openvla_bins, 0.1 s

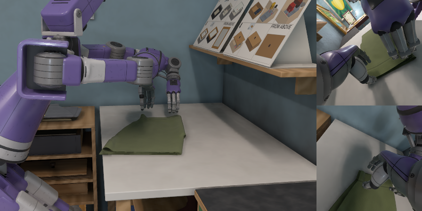R -64 4 1760, -3 99 14, 22 -13 97, 49, tips 15 15 124, 21 79 125, 4 79 125, -12 79 122. L 57 16 1776, 0 99 11, -3 -11 99, 49, tips 15 -15 124, 21 -79 125, 4 -78 125, -12 -79 122. Base. Camera 463, 1 -98 -22

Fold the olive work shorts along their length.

128 129 131 128 128 128 131 128 128 128 128 128 128 128 128 128 128 128 128 128 129 128 128 128 128 130 128 128 128 128 128 128 128 128 128 128 128 128 128 128 128
